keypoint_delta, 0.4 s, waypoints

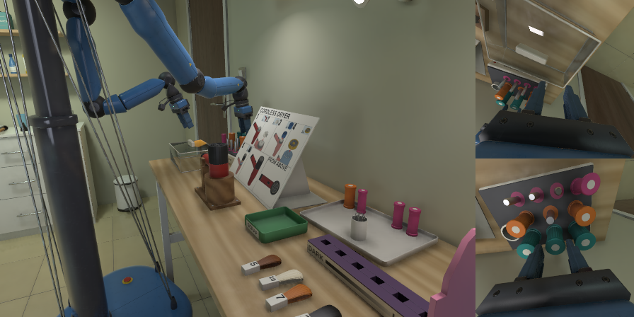R 32 246 1417, 12 99 7, -45 0 89, 45. L -243 205 1397, 33 93 15, -59 8 80, 37. Base. Camera 377, -1 26 97, 100 3 0

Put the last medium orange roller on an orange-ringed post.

R453451459505500511498498507 L500500500 B500500500
